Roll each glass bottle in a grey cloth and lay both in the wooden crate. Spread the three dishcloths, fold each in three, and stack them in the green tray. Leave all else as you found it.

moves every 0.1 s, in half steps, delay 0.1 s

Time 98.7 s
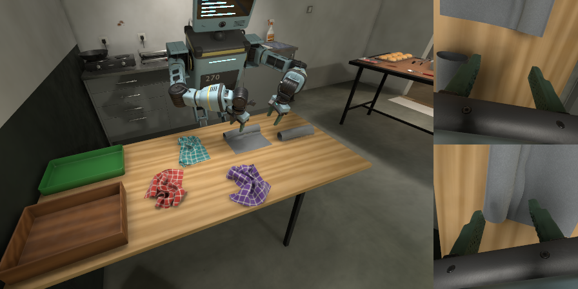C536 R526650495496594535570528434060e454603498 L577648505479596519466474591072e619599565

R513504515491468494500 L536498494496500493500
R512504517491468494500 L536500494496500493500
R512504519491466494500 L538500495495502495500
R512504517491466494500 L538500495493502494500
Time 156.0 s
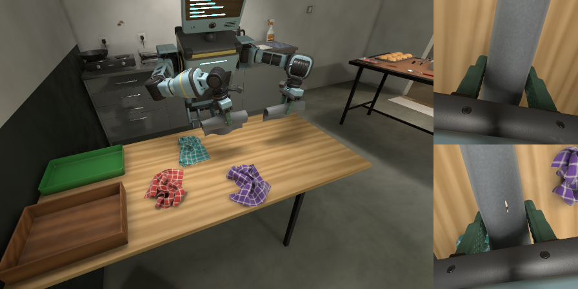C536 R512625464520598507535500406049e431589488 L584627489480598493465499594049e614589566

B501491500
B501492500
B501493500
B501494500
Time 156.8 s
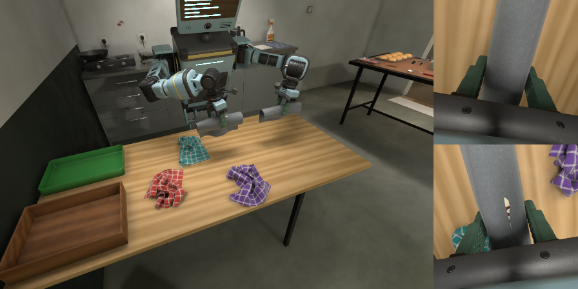C536 R506625461520598507535500406049e426589485 L579628486480598494465499594049e608589563

B500499500
L502498500
B500499500
B501498500
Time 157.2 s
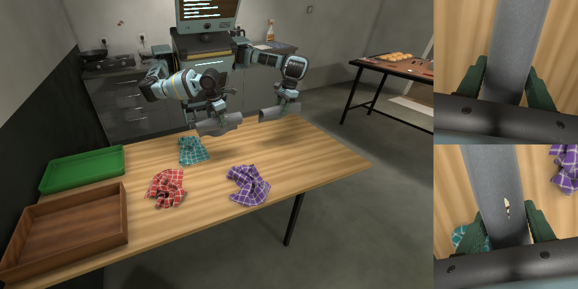C536 R506625461520598507535500406049e425589485 L578628486480598493465499594049e608589563

B501496500
B501495500
B500494500
B500493500
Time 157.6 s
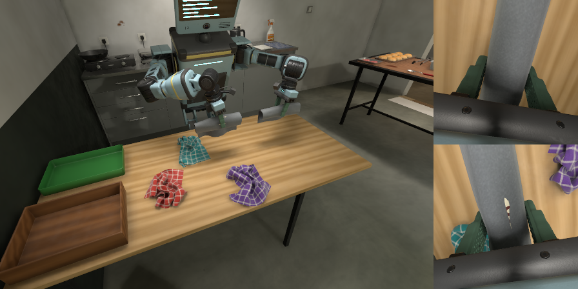C536 R505625460519598507535500406049e424589484 L577628485480598494465499594049e606589562

B501493500
B501492500
B501491500
B501490500
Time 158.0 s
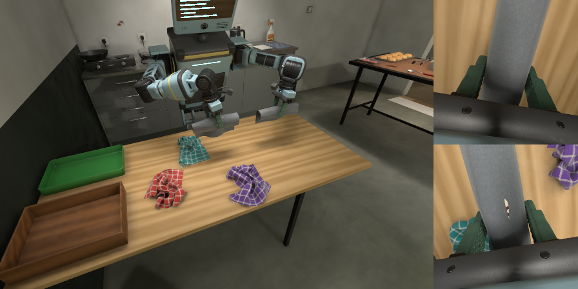C536 R502625459520598507535500406049e421589483 L574627483480598493465499594049e604589561

B501490500
B501489500
B501489500
B501490500
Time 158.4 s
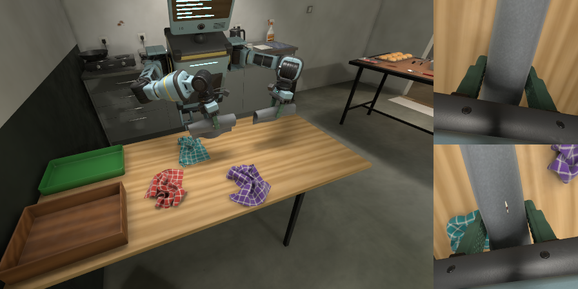C536 R498625457520598507535500406049e417589481 L570627481480598493465499594049e599589559

B501490500
B501490500
B501490500
B501491500
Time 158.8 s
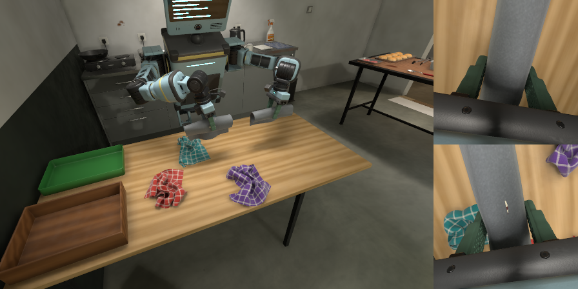C536 R494625455520598507535500406049e413589479 L566627480480598493465499594049e595589557

B501492500
B501493500
B501494500
B501494500
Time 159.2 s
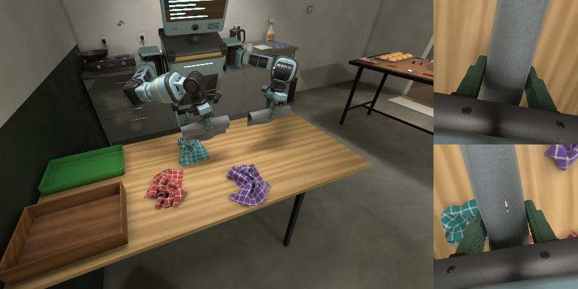C536 R491625453520598507535500406049e410589477 L563627478480598493465499594049e592589555

B501495500
hold
B500499500
hold
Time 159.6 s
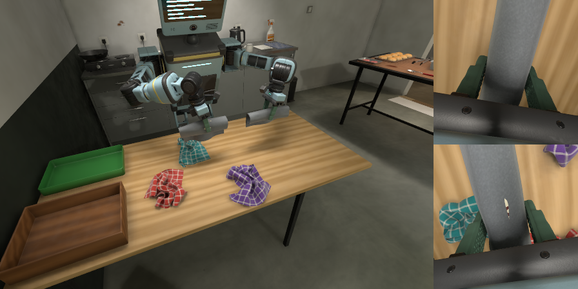C536 R489625452520598507535500406049e408589476 L561627477481598494465499594049e591589554

B500499500
B500498500
B500496500
B500495500
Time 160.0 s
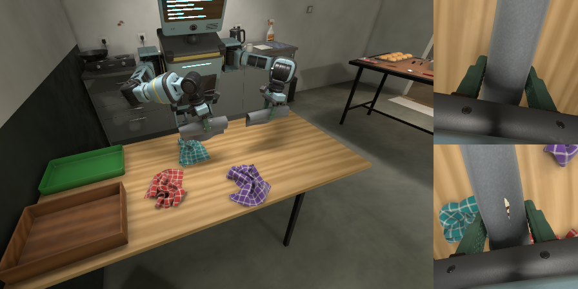C536 R489625452519598507535500406049e408589476 L561627477480598493465499594049e590589554

B501495500
B501494500
B501493500
B501492500
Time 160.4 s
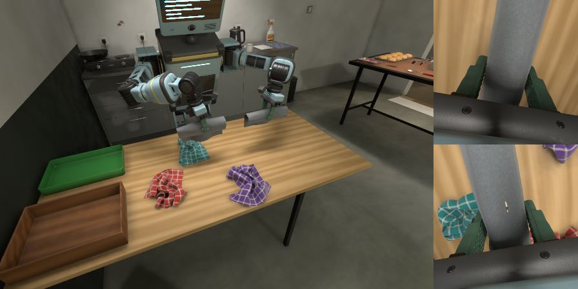C536 R487625451520598507535500406049e406589475 L559627476480598493465499594049e588589553

B501491500
B501490500
B501490500
B501490500
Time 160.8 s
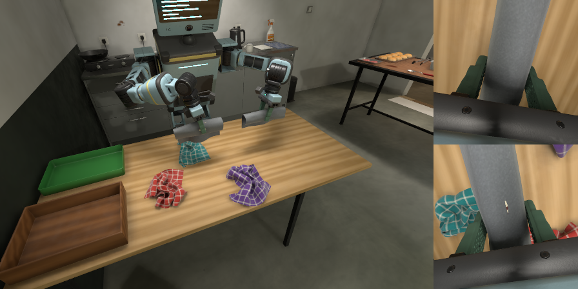C536 R483625450520598507535500406049e402589473 L555627474480598493465499594049e585589551

B501489500
B501489500
B501489500
B501490499
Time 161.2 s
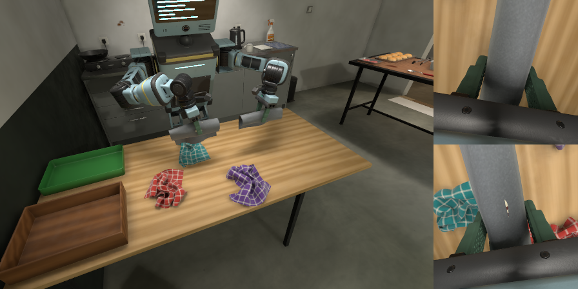C536 R479625448520598507535500406049e398589471 L551627472480598493465499594049e580589549

B501491500
B501491500
B501491500
B501492500
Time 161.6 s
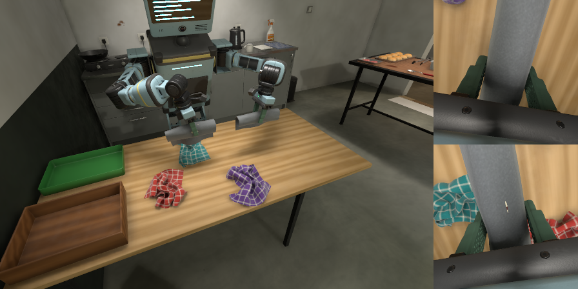C536 R475625446520598507535500406049e394589469 L547627470480598493465499594049e577589547

B501493500
B501494500
B500495500
B500497500
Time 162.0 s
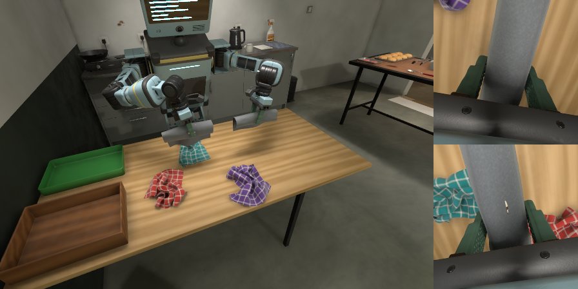C536 R472625444520598507535500406049e391589468 L544627468480598494465499594049e574589546

B500498500
hold
hold
B501498500
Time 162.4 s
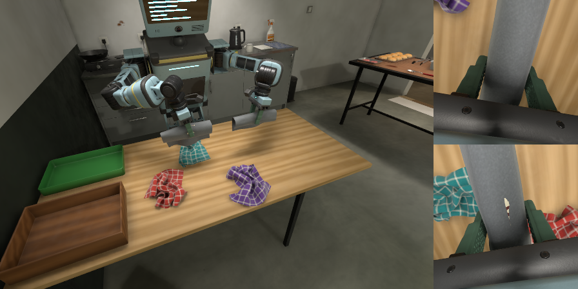C536 R471625444520598507535500406049e390589467 L544627468480598493465499594049e573589545

B501497500
B501496500
B501495500
B501493500
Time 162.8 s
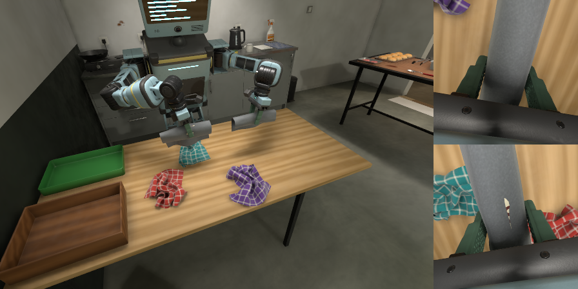C536 R470625443520598507535500406049e389589467 L543627467480598494465499594049e572589545

B501492500
B502491500
B502491500
B502490500
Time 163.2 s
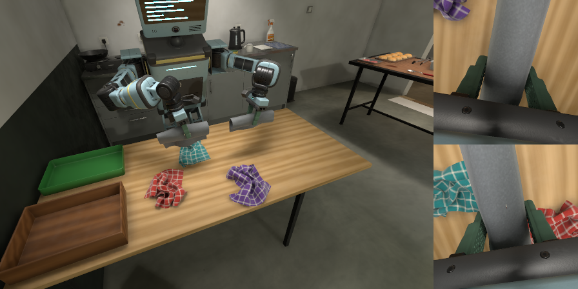C536 R467625441520598507535500406049e387589465 L540627466480598493465499594049e569589543

B502490500
B502490500
B502490500
B502490500
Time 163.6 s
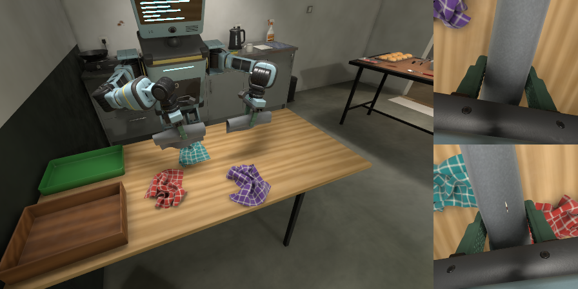C536 R464625439520598507535500406049e383589463 L536627463480598493465499594049e565589541

B502490500
B502491500
B502492500
B501493500
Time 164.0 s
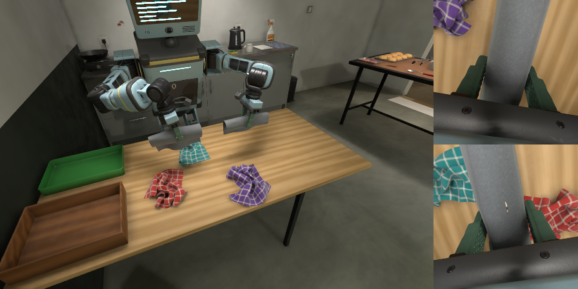C536 R460625437520598507535500406049e379589460 L532627461480598494465499594049e562589538

B501494500
B501495500
B501496500
B501497500
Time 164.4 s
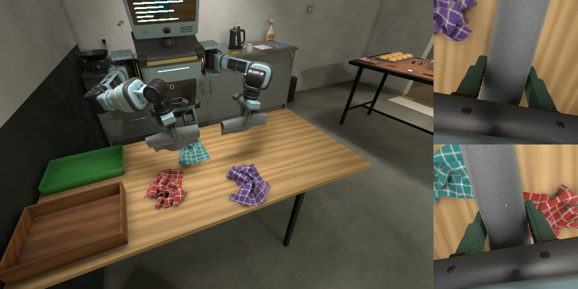C536 R458625435520598507535500406049e377589459 L530627460480598493465499594049e559589537

hold
B500499500
B500498500
B500497500
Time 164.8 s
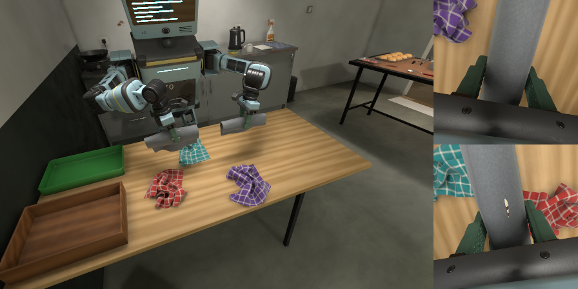C536 R457625435520598507535500406049e376589458 L529627459480598494465499594049e559589536

B501496500
B501494500
B502493500
B502492500
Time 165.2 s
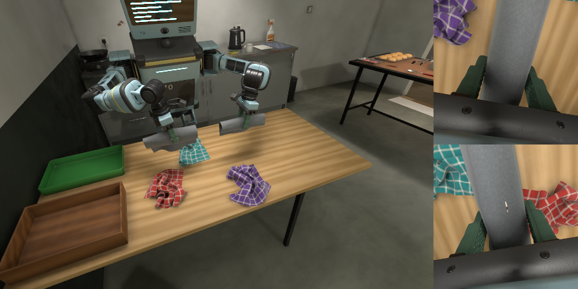C536 R456625434519598507535500406049e375589457 L528627458480598493465499594049e557589536

B502492500
B502491500
B502490500
B502490500
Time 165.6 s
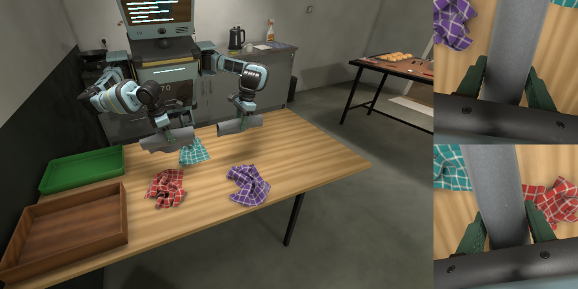C536 R452625432520598507535500406049e372589455 L525627456480598493465499594049e554589533

B502490500
B502490500
B502490500
B502490500
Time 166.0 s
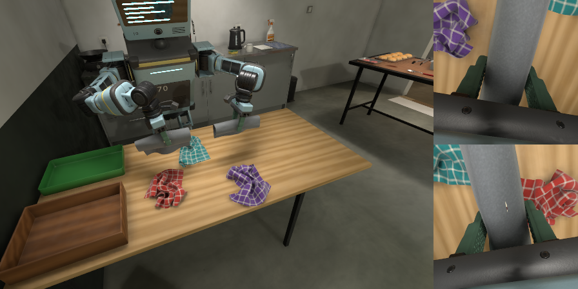C536 R449625429520598507535500406049e368589453 L521627454480598494465499594049e550589531

B501491500
B501492500
B501493500
B502494500
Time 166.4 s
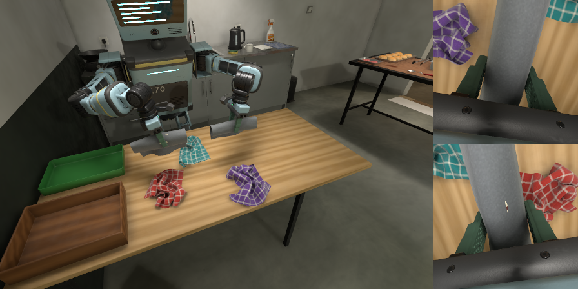C536 R445625427520598507535500406049e364589451 L517627452480598494465499594049e547589529

B501496500
B501497500
hold
hold
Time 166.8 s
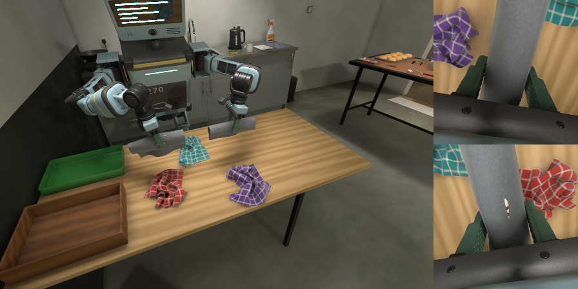C536 R443625426520598507535500406049e363589450 L516628451480598494465499594049e545589528

B500499500
B500498500
B501496500
B501495500
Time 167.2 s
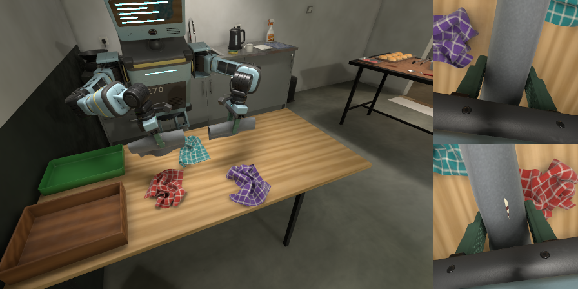C536 R443625426519598507535500406049e362589450 L516627450480598493465499594049e545589528

B501494500
B501493500
B502492500
B502491500
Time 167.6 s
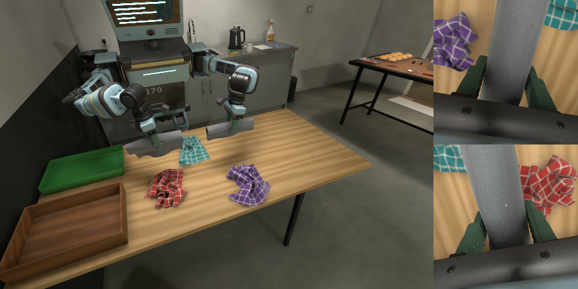C536 R441625425519598507535500406049e360589448 L513627449480598493465499594049e543589526

B502491500
B502491500
B502490500
B502489500
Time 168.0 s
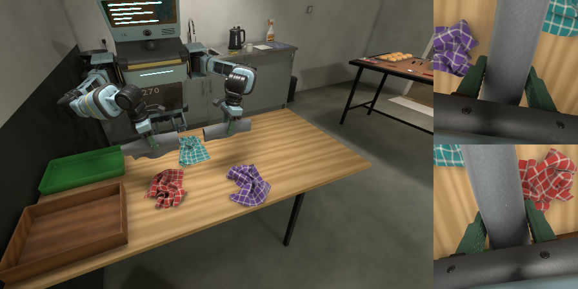C536 R437625422520598507535500406049e356589446 L509627447480598493465499594049e538589524

B502489500
B502490500
B502491500
B502491500
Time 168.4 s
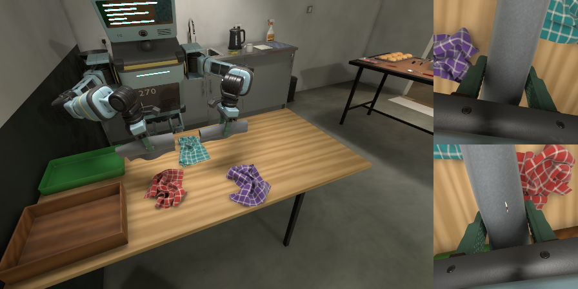C536 R433625420520598507535500406049e353589444 L506627444480598494465499594049e535589522

B502491500
B502492500
B501493500
B501494500
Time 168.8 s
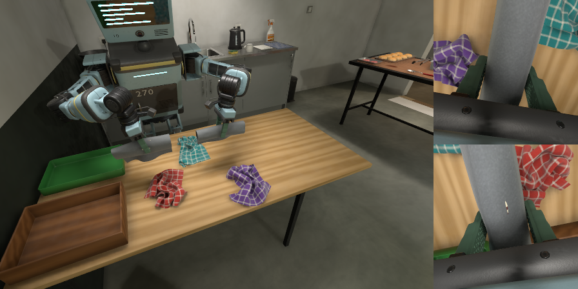C536 R430625418520598507535500406049e349589442 L503627442480598494465499594049e532589520

B501495500
B501496500
B501497500
hold
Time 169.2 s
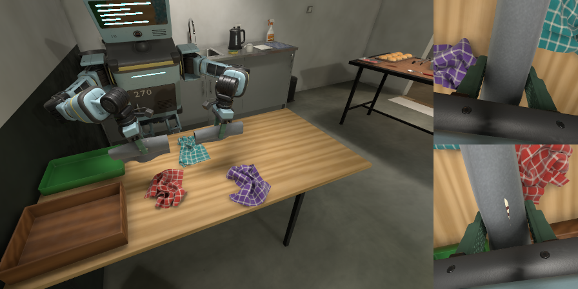C536 R428625417520598507535500406049e347589440 L501627441480598493465499594049e530589519

hold
B500499500
B500497500
B500495500
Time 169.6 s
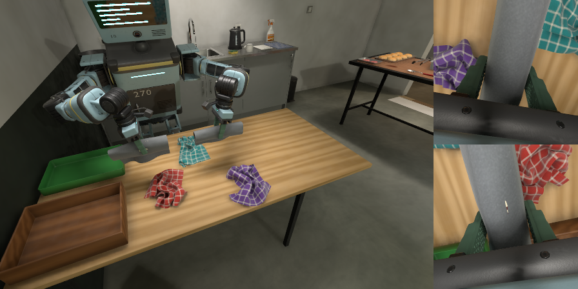C536 R428625417519598507535500406049e347589440 L500627441480598493465499594049e530589518

B501494500
B502494500
R500498500 B502493500
B502492500
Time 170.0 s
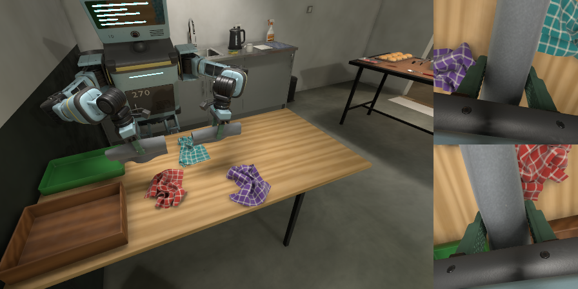C536 R426625415520598507535500406049e345589439 L498627440480598493465499594049e528589517

B501491500
B502490500
B502490500
B502490500
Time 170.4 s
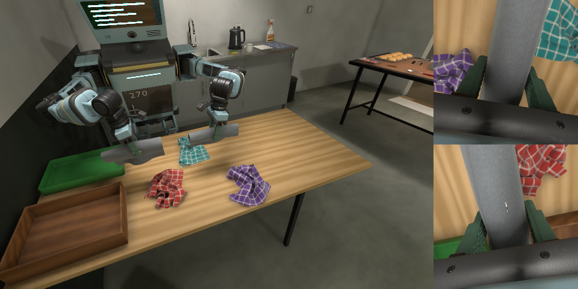C536 R422625413520598507535500406049e342589437 L495627438480598493465499594049e524589515

B502490500
B502490500
B502490500
B502491500
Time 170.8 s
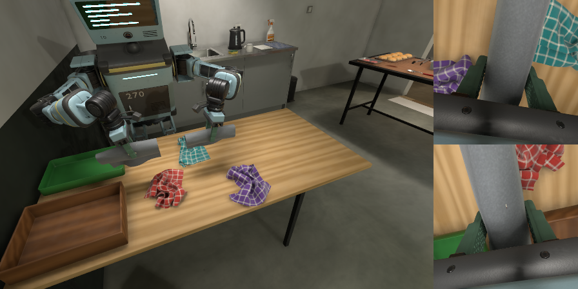C536 R419625411520598507535500406049e338589435 L491627435480598493465499594049e521589513

B502491500
B502492500
B501493500
B501494500
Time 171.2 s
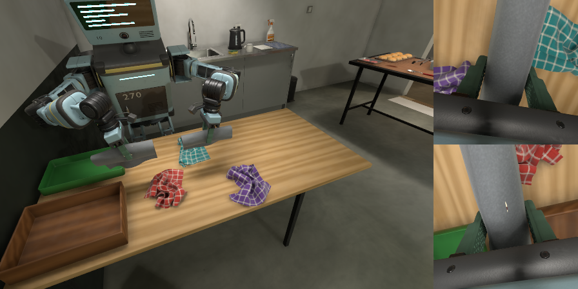C536 R415625409520598507535500406049e334589432 L487627433480598494465499594049e517589510

B501495500
B501497500
B500498500
hold
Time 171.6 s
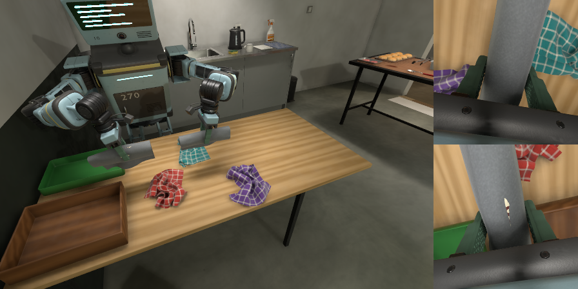C536 R413625408520598507535500406049e333589431 L486627432481598494465499594049e515589509

hold
B501498500
B501496500
B501495500
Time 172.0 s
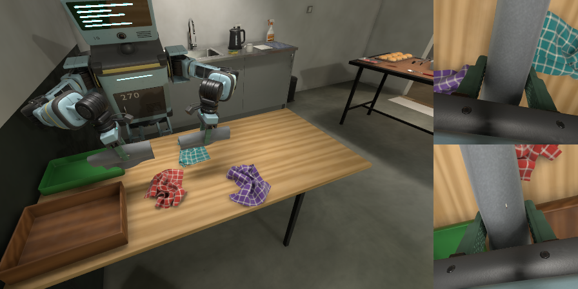C536 R413625408519598507535500406049e332589431 L486627432480598493465499594049e515589509

B501494500
B502492500
B502491500
B502491500
